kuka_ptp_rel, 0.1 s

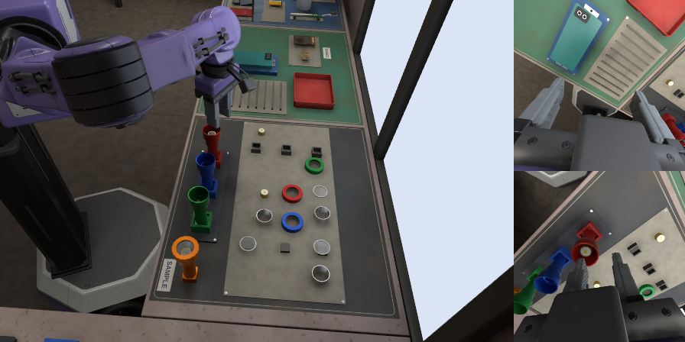R joints 140 57 39 128 83 84 85, 397 -227 146, 0 0 -100, 80 60 0, 36. L joints 137 -3 25 70 8 -83 50, 580 82 231, 0 0 -100, 0 -100 0, 94. Torso joints 682. Base. Camera 224 -873 722, 26 60 -75, 94 -35 4

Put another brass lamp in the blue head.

R: PTP_REL {A1 -2.93, A2 -3.41, A3 1.59, A4 -4.41, A5 1.37, A6 -0.98, A7 -0.64}
L: PTP_REL {A1 0.17, A2 -0.03, A3 0.03, A4 0.18, A5 -0.01, A6 0.07, A7 0.06}
